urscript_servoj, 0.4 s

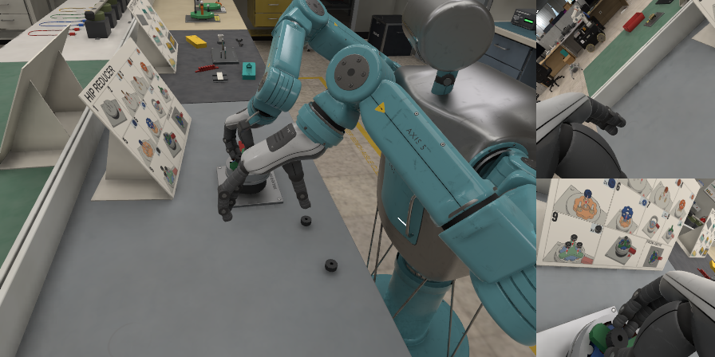R joints 141 7 -115 93 98 -98 134, 548 -85 948, 0 0 -100, 51 -86 0, 20, tips 14 29 124, 23 64 125, 6 64 125. L joints 125 52 -72 111 80 -97 57, 541 233 1060, 1 0 -100, -100 0 -1, 96, tips 15 12 123, 21 -106 124, 4 -106 125. Torso joints 155. Base. Camera 620 642 1409, -16 -80 -58, -99 17 3
servoj([2.4531, 0.1272, -2.0009, 1.6172, 1.7077, -1.7070, 2.3417]) # right
rq_move(201) # right
set_thumb([0.014, 0.029, 0.124]) # right
set_index([0.023, 0.064, 0.125]) # right
set_middle([0.006, 0.064, 0.125]) # right
servoj([2.1782, 0.9140, -1.2580, 1.9394, 1.4044, -1.6886, 0.9864]) # left
rq_move(0) # left
set_thumb([0.015, 0.012, 0.123]) # left
set_index([0.021, -0.106, 0.124]) # left
set_middle([0.004, -0.106, 0.125]) # left
set_torso([0.155])
set_base([0.000, 0.000, 0.0000])

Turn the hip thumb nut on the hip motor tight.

servoj([2.4514, 0.4454, -1.9431, 1.9649, 1.3760, -1.3103, 1.6745]) # right
rq_move(195) # right
set_thumb([0.015, 0.028, 0.124]) # right
set_index([0.023, 0.065, 0.125]) # right
set_middle([0.006, 0.066, 0.125]) # right
servoj([2.1760, 0.9137, -1.2595, 1.9395, 1.4028, -1.6867, 0.9867]) # left
